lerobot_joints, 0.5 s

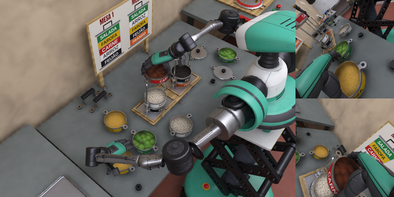R joints 100 6 -79 97 -123 77 -122, 458 186 245, 8 7 -99, 82 57 10, 96, tips 15 -11 122, 21 110 120, 4 108 125, -13 106 122, -28 104 102. L joints 76 84 -87 61 136 -92 -121, 367 540 45, 0 -9 -100, 2 100 -9, 96, tips 15 31 112, 21 -124 112, 4 -125 113, -13 -125 110, -29 -119 90. Torso joints 217. Base. Camera -116 944 1201, 41 -50 -76, -77 -64 0
{"right_j1.pos": 100.1, "right_j2.pos": 5.6, "right_j3.pos": -78.6, "right_j4.pos": 97.3, "right_j5.pos": -123.0, "right_j6.pos": 77.0, "right_j7.pos": -122.1, "right_grip.pos": 100, "right_thumb_x.pos": 15.1, "right_thumb_y.pos": -11.4, "right_thumb_z.pos": 121.7, "right_index_x.pos": 21.0, "right_index_y.pos": 110.4, "right_index_z.pos": 120.1, "right_middle_x.pos": 4.1, "right_middle_y.pos": 108.1, "right_middle_z.pos": 125.1, "right_ring_x.pos": -12.8, "right_ring_y.pos": 105.9, "right_ring_z.pos": 122.2, "right_little_x.pos": -28.3, "right_little_y.pos": 103.6, "right_little_z.pos": 102.1, "left_j1.pos": 76.3, "left_j2.pos": 84.1, "left_j3.pos": -87.4, "left_j4.pos": 61.5, "left_j5.pos": 135.6, "left_j6.pos": -91.8, "left_j7.pos": -120.7, "left_grip.pos": 100, "left_thumb_x.pos": 15.0, "left_thumb_y.pos": 30.7, "left_thumb_z.pos": 112.3, "left_index_x.pos": 20.7, "left_index_y.pos": -123.8, "left_index_z.pos": 112.0, "left_middle_x.pos": 4.1, "left_middle_y.pos": -124.7, "left_middle_z.pos": 113.4, "left_ring_x.pos": -12.7, "left_ring_y.pos": -125.0, "left_ring_z.pos": 109.5, "left_little_x.pos": -29.0, "left_little_y.pos": -119.1, "left_little_z.pos": 90.4, "t1.pos": 216.6, "forward.pos": 0.0, "left.pos": 0.0, "turn_left.pos": 0.0}

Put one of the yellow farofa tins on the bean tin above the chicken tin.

{"right_j1.pos": 99.2, "right_j2.pos": 5.9, "right_j3.pos": -79.6, "right_j4.pos": 97.9, "right_j5.pos": -124.2, "right_j6.pos": 76.2, "right_j7.pos": -121.5, "right_grip.pos": 94, "right_thumb_x.pos": 11.8, "right_thumb_y.pos": -3.1, "right_thumb_z.pos": 123.0, "right_index_x.pos": 19.6, "right_index_y.pos": 104.3, "right_index_z.pos": 122.1, "right_middle_x.pos": 4.9, "right_middle_y.pos": 97.8, "right_middle_z.pos": 126.6, "right_ring_x.pos": -10.9, "right_ring_y.pos": 98.9, "right_ring_z.pos": 123.9, "right_little_x.pos": -28.3, "right_little_y.pos": 104.2, "right_little_z.pos": 102.2, "left_j1.pos": 74.6, "left_j2.pos": 82.9, "left_j3.pos": -87.9, "left_j4.pos": 59.9, "left_j5.pos": 136.4, "left_j6.pos": -90.6, "left_j7.pos": -122.4, "left_grip.pos": 100, "left_thumb_x.pos": 14.9, "left_thumb_y.pos": 31.4, "left_thumb_z.pos": 112.1, "left_index_x.pos": 20.8, "left_index_y.pos": -124.4, "left_index_z.pos": 111.9, "left_middle_x.pos": 4.1, "left_middle_y.pos": -124.7, "left_middle_z.pos": 113.4, "left_ring_x.pos": -12.6, "left_ring_y.pos": -125.0, "left_ring_z.pos": 110.1, "left_little_x.pos": -29.3, "left_little_y.pos": -120.2, "left_little_z.pos": 89.1, "t1.pos": 216.7, "forward.pos": 0.0, "left.pos": 0.0, "turn_left.pos": 0.0}
